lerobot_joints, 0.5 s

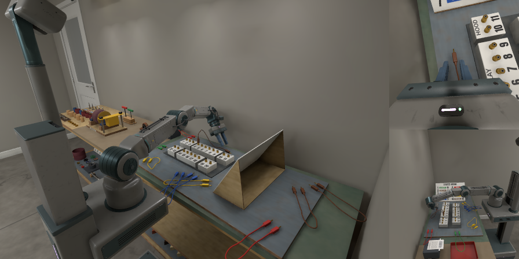R joints -10 76 -4 29 -32 90 -66, 749 -19 64, -12 -61 -79, -98 19 0, 27. Torso joints 488. Base. Camera -260 -674 629, 69 62 -36, 65 -75 -4
{"j1.pos": -10.2, "j2.pos": 75.9, "j3.pos": -4.1, "j4.pos": 29.3, "j5.pos": -31.5, "j6.pos": 89.8, "j7.pos": -65.7, "grip.pos": 24, "t1.pos": 488.3, "forward.pos": 0.0, "left.pos": 0.0, "turn_left.pos": 0.0}

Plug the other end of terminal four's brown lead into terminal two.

{"j1.pos": -9.1, "j2.pos": 71.8, "j3.pos": -4.6, "j4.pos": 42.8, "j5.pos": -33.1, "j6.pos": 78.9, "j7.pos": -64.9, "grip.pos": 24, "t1.pos": 488.3, "forward.pos": 0.0, "left.pos": 0.0, "turn_left.pos": 0.0}
